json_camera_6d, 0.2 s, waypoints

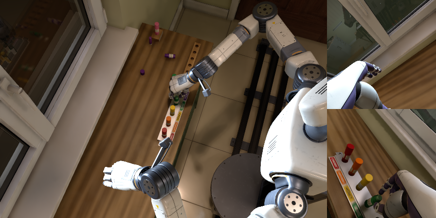R 60 -56 1444, -6 42 90, -98 15 -13, 10, tips 15 31 124, 15 66 126, 7 45 63, -10 41 57, -22 41 51. L -103 205 971, -1 40 92, 94 30 -13, 96, tips 15 12 123, 21 -106 124, 4 -106 125, -13 -107 122, -28 -104 102. Base. Camera 2144, 1 -40 -92
{"right": {"position": [0.060, -0.056, 1.444], "rotation": [0.189, 0.895, -0.405, -0.980, 0.146, -0.134], "gripper": 0.010, "thumb": [0.015, 0.031, 0.124], "index": [0.015, 0.066, 0.126], "middle": [0.007, 0.045, 0.063], "ring": [-0.010, 0.041, 0.057], "little": [-0.022, 0.041, 0.051]}, "left": {"position": [-0.103, 0.205, 0.971], "rotation": [0.329, -0.864, 0.383, 0.944, 0.303, -0.128], "gripper": 0.096, "thumb": [0.015, 0.012, 0.123], "index": [0.021, -0.106, 0.124], "middle": [0.004, -0.106, 0.125], "ring": [-0.013, -0.107, 0.122], "little": [-0.028, -0.104, 0.102]}, "base": [0.000, 0.000, 0.000]}

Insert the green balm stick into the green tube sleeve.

{"right": {"position": [0.061, -0.055, 1.444], "rotation": [0.189, 0.895, -0.405, -0.980, 0.146, -0.135], "gripper": 0.014, "thumb": [0.015, 0.026, 0.124], "index": [0.015, 0.067, 0.126], "middle": [0.006, 0.044, 0.071], "ring": [-0.010, 0.040, 0.064], "little": [-0.021, 0.040, 0.055]}, "left": {"position": [-0.102, 0.204, 0.972], "rotation": [0.329, -0.864, 0.382, 0.944, 0.303, -0.128], "gripper": 0.096, "thumb": [0.015, 0.012, 0.123], "index": [0.021, -0.106, 0.124], "middle": [0.004, -0.106, 0.125], "ring": [-0.013, -0.107, 0.122], "little": [-0.028, -0.104, 0.102]}, "base": [0.000, 0.001, 0.000]}
